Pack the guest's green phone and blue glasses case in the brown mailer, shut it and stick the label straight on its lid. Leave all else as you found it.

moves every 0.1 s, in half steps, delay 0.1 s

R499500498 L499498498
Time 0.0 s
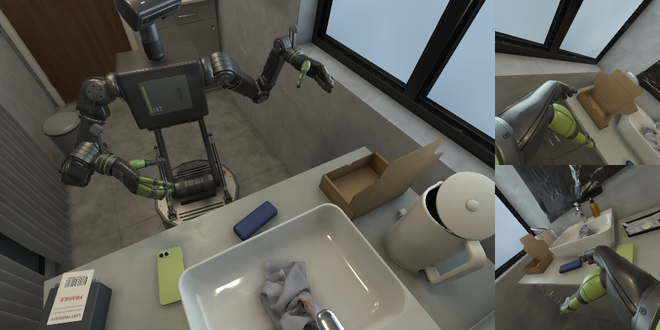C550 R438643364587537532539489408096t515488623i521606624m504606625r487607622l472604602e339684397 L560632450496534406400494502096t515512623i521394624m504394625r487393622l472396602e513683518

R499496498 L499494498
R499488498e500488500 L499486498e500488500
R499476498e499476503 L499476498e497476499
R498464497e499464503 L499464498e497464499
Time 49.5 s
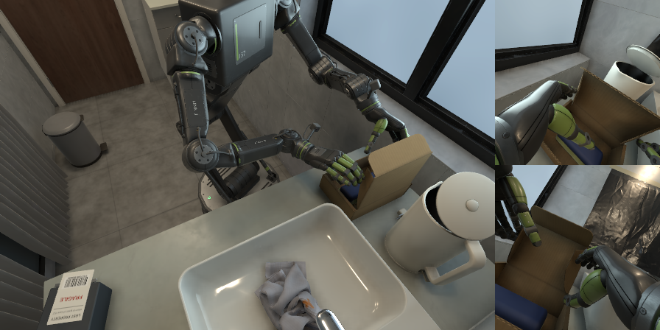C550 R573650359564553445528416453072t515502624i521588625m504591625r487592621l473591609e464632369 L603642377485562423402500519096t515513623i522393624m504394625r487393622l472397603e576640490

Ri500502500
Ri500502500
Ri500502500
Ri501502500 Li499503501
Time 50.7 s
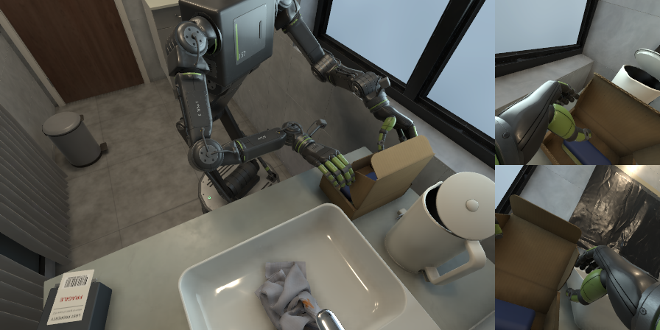C550 R565646355550556434513420442039t516522624i521575625m504579625r487578621l473579609e465634371 L614641379488562423401500515067t515494625i521409626m504415626r487413622l473416610e579637490

R479454461524490503500t499490502i500505501m500499501 L525488495t500491500i500498500m500499500r500505500l500503500
R494448463518476509500t498480504 L512494499t500498499i500504500m500501499r500500499l500498500
R505446465516470513500 L507496503500498500500t501488498i500512500m500505499r500500499l500499500
R509448467519470514500 L505496504t502477495i500518500m501511498r500501500l500500499
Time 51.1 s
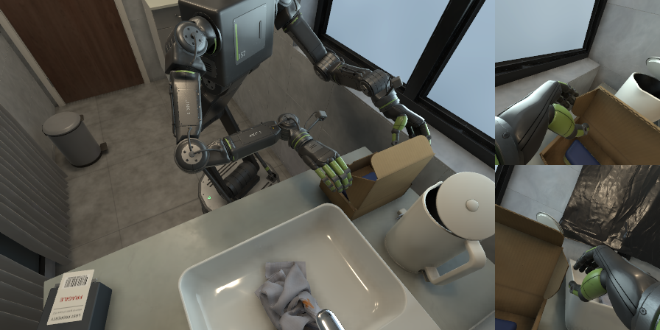C550 R562637347554568449523431431039t515521624i521575625m504576625r487577621l473579609e456624363 L619639378492564424401500511056t515484624i521408626m504419625r487420621l473418610e580635488

R514456471519470514500 L505498504t499500500i500503499m501500500r500504500l500503500
R519464475518468512500e484440472 L507498503t499509502i500504500m500496501l500503500
R526474478518468512500e494444477 L507498503i500504500m500498501r500502500
R528482481518470512500 L507498503
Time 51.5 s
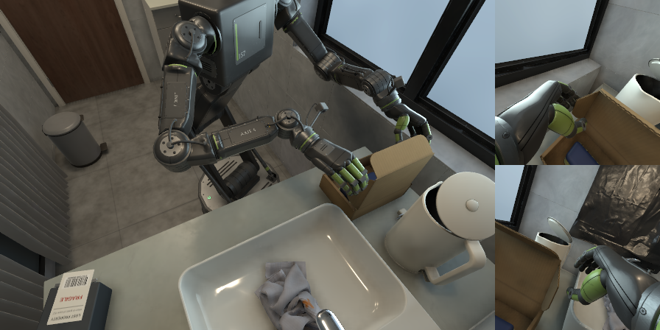C550 R566629342556578472545444431043t515518624i521576625m504576625r487577621l473579609e452611357 L620639378492564424401500510045t515480624i521419626m504421625r487423621l473420609e581635488

R528494488518472512500 Lt500501500m500502500
R522504497514476510500 L504498502
R514502500509484506500
R506500501504492502500
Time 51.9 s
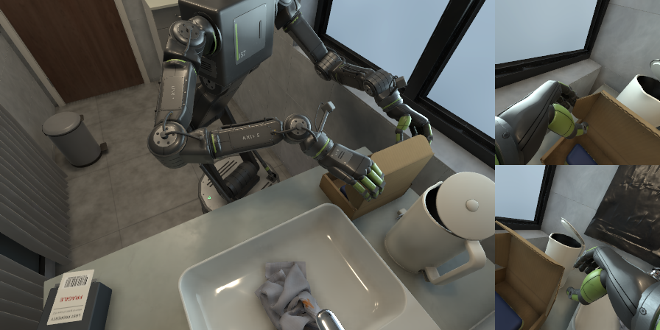C550 R571628340553585492563455436043t515518624i521576625m504576625r487577621l473579609e454605355 L621639378492564424400500510044t515482625i521423626m504423625r487423621l473421609e581634488

hold
hold
hold
hold
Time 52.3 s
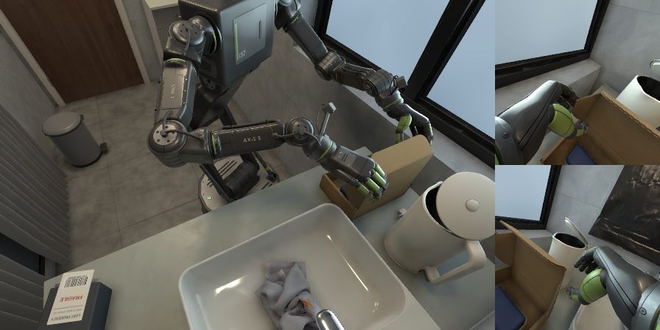C550 R572628340552585494564456437043t515518624i521576625m504576625r487577621l473579609e454605355 L621639378492564424400500510044t515482625i521424626m504423625r487423621l473421609e581634488

R501498504 L501498504
hold
L501498504
R499498503
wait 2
R504506509 L495498503
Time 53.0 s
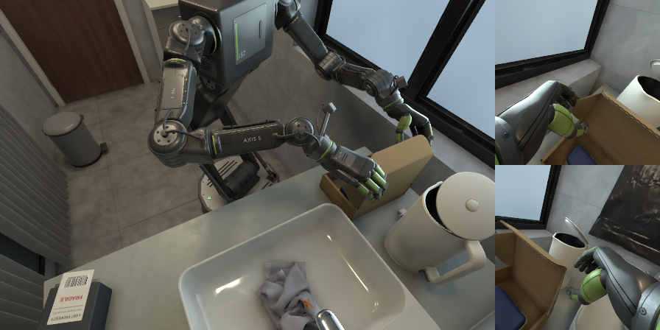C550 R572629340552585494564456437043t515518624i521576625m504576625r487577621l473579609e454605355 L621639378492564424400500510044t515482625i521424626m504423625r487423621l473421609e581634488

R511518519 L491498504500502500500
R516520528498502501500 L479498505
R520510533497502499500 L470500506
R516502538492500496500 L465500505500502500500e496508505
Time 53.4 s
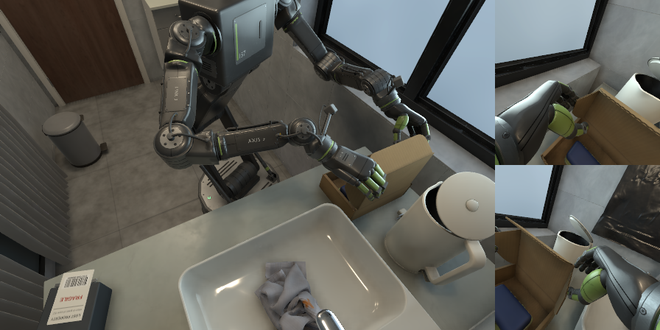C550 R575632345552585493564456437043t514518624i521576625m504576625r487577621l473579609e457609356 L618640378492565424401500511044t515482625i521423626m504423625r487423621l473421609e580636489

R510502539486500493500 L468502507503504498500i501501500
R500508543477500491500t502499500 L477508516509508499500
R491510544469500487500e491536516 L483512526513512498500
R484514544466498485500 L490516531515512497500
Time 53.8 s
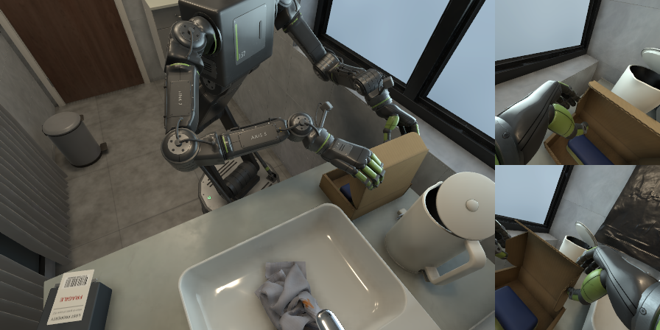C550 R576634352558579480560442445044t514518624i521577625m504576625r487577621l473579609e457615359 L612642381489569429401500516044t515482625i521423626m504423625r487423621l473421609e581636492

R482518546466498485500t502499501 L490520531515514497500i500502499
R484522544466500485500t502499501 L490522528515514497500
R485526542466500485500i501498500 L492522527515514497500
R485528539466498485500t502500500 L492524524515512497500i499503500
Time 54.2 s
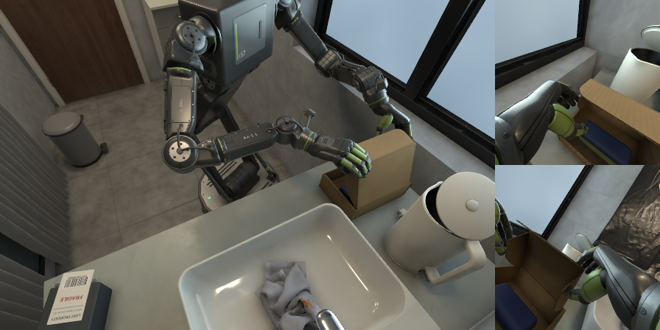C550 R572638360566564461552423462045t515517625i521577625m504576625r487577621l473579609e454626364 L610647388484577438403500526044t515482625i522423625m504423625r487423621l473421609e583636497

R485530539466498485500t502500500e490542528 L492526524514512496500
R486532536476500490500e494532523 L503524527512510497500
R486532536i500498500 L518518534508506497500
R487530535501500502500 L531506535
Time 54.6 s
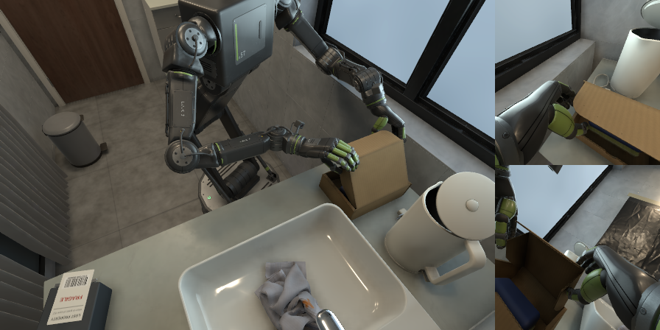C550 R569644367571551451546414476045t515517625i521577625m504576625r487577621l473579609e451633370 L611653394482583447405500532043t515482625i521425625m504423625r487423621l473421609e585635501

R488528532507498503500t502501500 L536496531500502500500i501500500
R491522523507498503500i500497500 L530492523i500499500
R494512513504500502500 L519494514i500498500
R497504507i500496500
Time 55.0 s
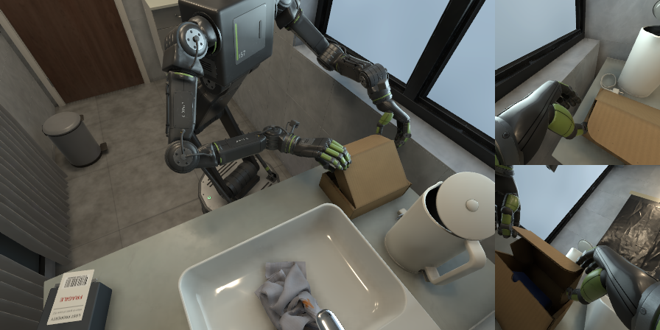C550 R567649371570554454547416473045t515516625i521577626m504576625r487577621l473579609e450636372 L617652398481583447406500533043t515482625i521424625m504423625r487423621l473421609e587634506

R499502503501500502500
hold
Rt501502500
Lt500497500i500502500m500503500r500502500l500502500
L515494480t500495500i500504500m500505500r500505500l500504500
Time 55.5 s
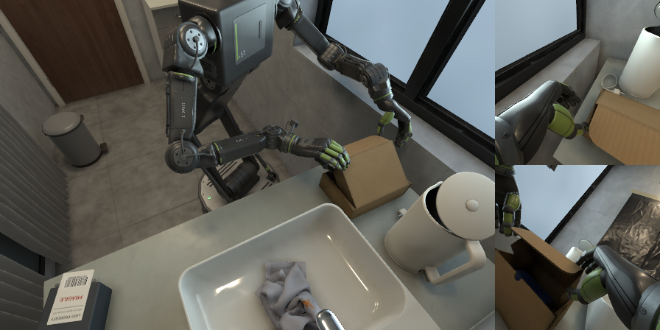C550 R567649372570555454548417473045t516517625i521577626m504576625r487577621l473579609e450636372 L617652398482583447406500533044t515482625i521424625m504424625r487423621l473421609e587634506

Rt500502499i500496499 L537488451501504497500t500495500i500504500m500505500l500504500
L544484432501506494500t500495500i500504500m500505500r500505500l500504500e514460428
L541486429503506493500t500496500i500504500m500505500r500505500l500504500
L525488430503506493500t500496500i500504500m500505500r500505500l500504500
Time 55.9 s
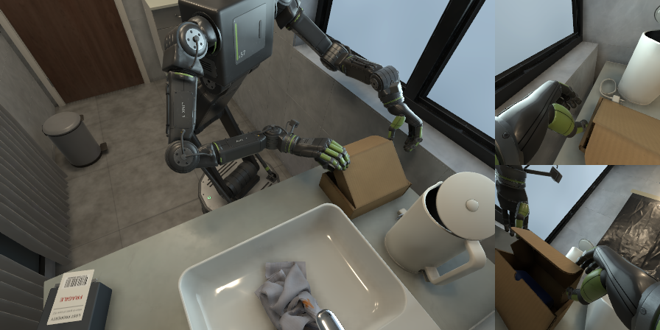C550 R567649372570555454548417473044t515517624i521576625m504576625r487577621l473579609e450636372 L625650387482583448407502536032t515476625i521429625m504430625r487429621l473426609e589627492

L500492432501506494500t500495500i500504500m500505500r500505500l500505500
L473496434501506494500t500495500i500504500m500505500r500505500l500505500
Rt500502500i500497500 L451500434503506493500t500495500i500504500m500505500r500505500l500505500
L440502436502506492500t500495500i500504500m500505500r500505500l500505500
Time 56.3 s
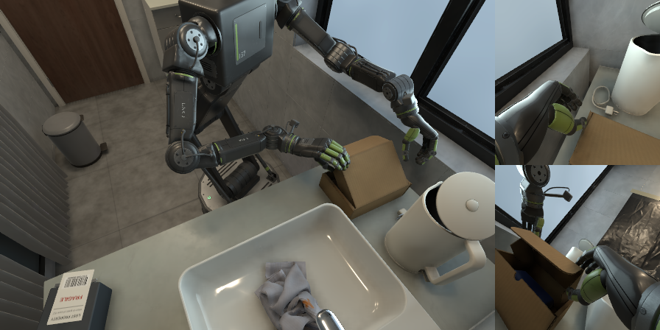C550 R567649372570555454548417473044t515517624i521576625m504576625r487577621l473579609e450636372 L623649372483585451409505541021t515471625i521434625m504437625r487436621l473432609e585622478

L437502439500506493500t500495500i500504500m500505500r500505500l500505500
L443506451501506494500t500495500i500504500m500505500r500505500l500505500
L451508466t500495500i500504500m500505500r500505500l500505500
Rt500502501 L459512482499502498500t500495500i500504500m500505500r500505500l500505500
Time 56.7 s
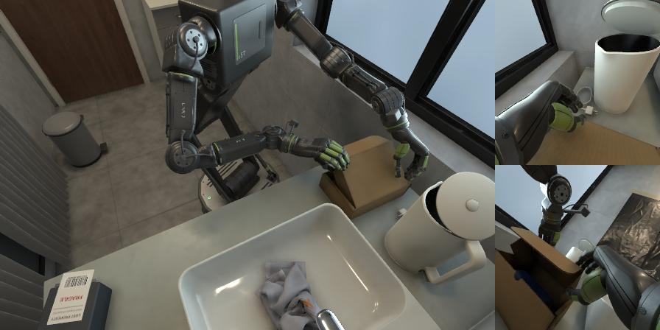C550 R567649371570555454548417473044t515517624i521576625m504576625r487577621l473579609e450636372 L611651360484587452411509545009t515465625i521439625m504443626r487442621l473439609e578622468

L466516496500502500500t500495500i500504500m500506500r500505500l500505500
R499498503 L469518504t500495500i500505500r500504500l500505500
Rt500502500 L471516503i500505500r500503500l500505500e495510503
R497490517503508501500 L478512503t499497500i500505500
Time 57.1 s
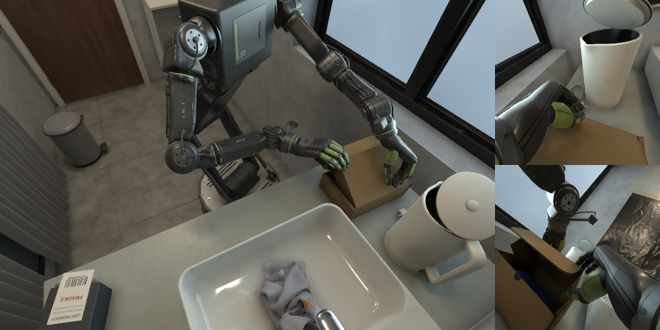C550 R567649372570555454548417473044t515517625i521576625m504576625r487577621l473579609e450636372 L604655358484587453411509546000t516459625i521444625m504449626r487448622l473444610e576625469

R493478536508520504500 Lt500498499i500503500l499502499
R494482555509522506500i500499500e542530530 Lt500491497i500504499m500502499l498503499
R496498563507518507500t500499500i500502501e545534538 Lt500493498i500503499
R500508565506516506500e546540546 Lt500495499i500502499l498501500
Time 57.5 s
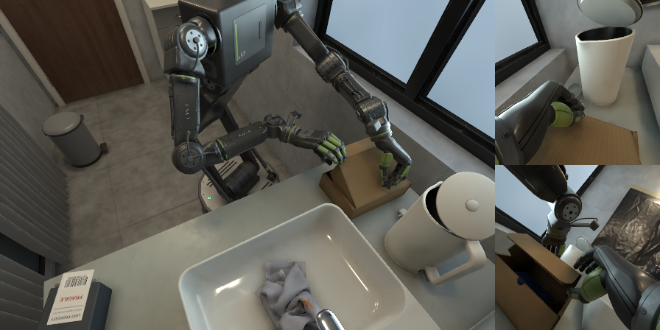C550 R566647379562560449547420462041t515519625i521573625m504576625r487577621l473579609e457642378 L602655358485587452412509546000t515457624i521447626m504450626r487449622l474445609e576625469

R502512564506516506500i500502500e546540551 Lt500496499m500501499l498501500
R510512554503512505500e543530546 Lt500497499i500502499
R520508540501508502500e539518536 Lt500496498
R520506523e527510523
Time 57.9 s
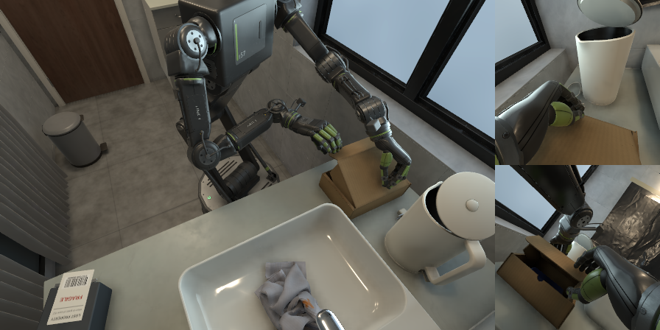C550 R567650391554564445545423455043t515518625i521576626m504576625r487577621l473579609e466649387 L602655358484587452412509546000t515457625i521446626m504449625r487448622l474445610e576625469

R512504511
R503500505
hold
hold
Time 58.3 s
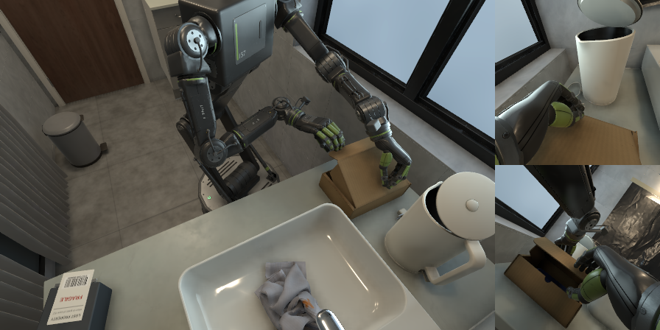C550 R569651393554564445545423454043t515518625i521576626m504576625r487577621l473579609e468649389 L602655358484587452412509546000t515457624i521446626m504449625r487449622l474445610e576625469

R510506501500506500500
R520512501500512500500
R524516503500514500500
R525516505500516500500
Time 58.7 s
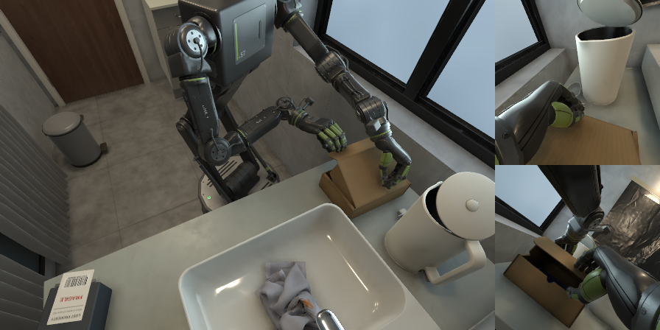C550 R573653393550564441541423451043t515518625i521576626m504576625r487577621l473579609e473651393 L602655358484587453412509546000t515457624i521446626m504449625r487449622l474445610e576625469

R527516504500516500500
R526516499500516500500
R525516495500514500500 Ll499501500
R524514493500512500500m500501500
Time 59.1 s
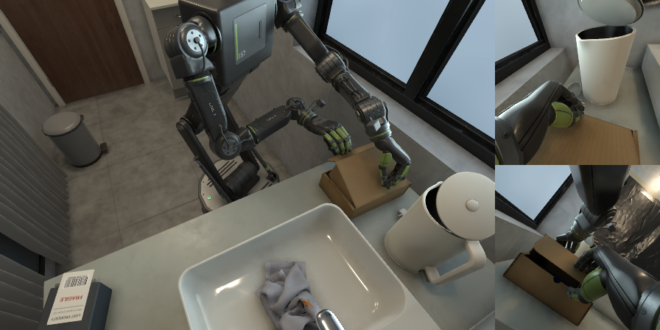C550 R578657393542564436535423447042t515518625i521576626m504575625r487577621l473579609e481652400 L602656358484587453412509546000t515457624i521446626m504449625r487449622l474446610e576625469

R520516487 L499502503
R515518483m500503501 L498502504
R512522485501500502500 L497506507l499501499
R506524491i500501500e506496498 L497508507
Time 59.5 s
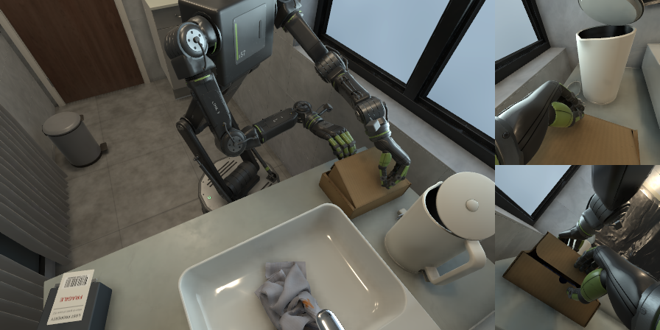C550 R581661391540564434533423445042t515518625i521576625m504574624r487576621l473579609e484652402 L601656359484586452412509546000t515457624i521446626m504449625r487448622l474446609e576625469

R502526499m500504501e502500499 L497514509
R498528501r500501501e499504503 L496520512l499499500
R496524508m501505502 L497528514
R494514509 L497534514r500503499
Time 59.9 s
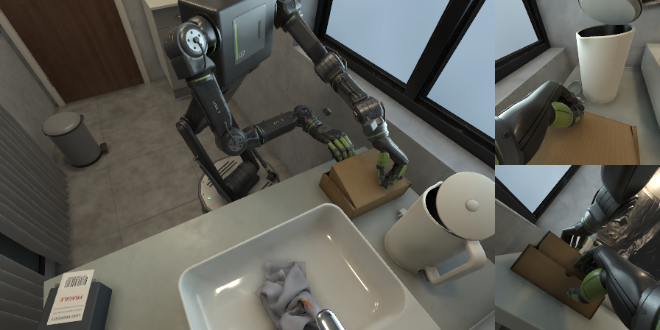C550 R581666392540564434533423445042t515518625i521576625m504574625r488576622l473579609e484652403 L601657360485586451412510546000t515457624i521446626m504449625r488446623l473446609e576627471

R496504505m501506501r500502500 L497532514
Lr500502499
Rm500507501 Lr500502499
Lr500502499
R498494501t500504500i500495500m499499501r500497500l500496500 L499522510r499501499
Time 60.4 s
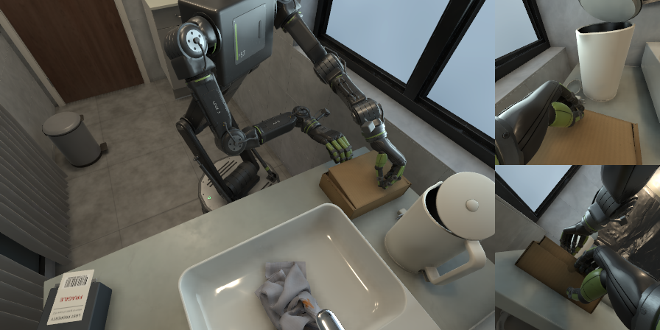C550 R580668393540565435534424445042t515518625i521576625m505575625r488576622l473579609e483653404 L600658360485586452412511546000t515457624i521446626m504449625r488445622l473446609e576628471

R492488517t501508498i500496499m499500500r500496500l500495500 L498522511r499501500
R483484533502500499500t501519496i500491499m500496499 L499522513r499500500
R473478535505500497500t502526493i500488498m500492498r500498500 L497512509
R464472522512500492500t501517495i500491498 L495514511
